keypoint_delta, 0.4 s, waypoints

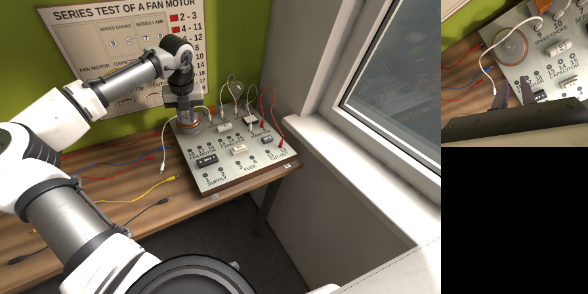R -110 418 507, -3 99 11, 99 1 17, 24. Base. Camera 567, 0 74 68, 100 0 0

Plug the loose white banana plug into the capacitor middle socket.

R423546527503481385504480366 B500500500
